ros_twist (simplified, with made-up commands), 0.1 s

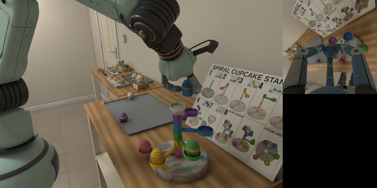R 492 -310 1165, 58 35 -74, -64 -37 -67, 35, tips 0 -23 146, 22 13 147, -24 14 146. Base. Camera 140 -759 1344, 39 86 -33, 90 -44 -8

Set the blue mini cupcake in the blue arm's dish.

twist: {linear: {x: 0.006, y: -0.079, z: -0.228}, angular: {x: 0.01, y: 0.00, z: -0.20}}
gripper: {position: 0.021}
thumb: {thumb_x: 0.000, thumb_y: 0.000, thumb_z: 0.000}
index: {index_x: 0.000, index_y: 0.000, index_z: 0.000}
middle: {middle_x: 0.000, middle_y: 0.000, middle_z: 0.000}
cmd_vel: {linear: {x: 0.000, y: 0.000}, angular: {z: 0.00}}
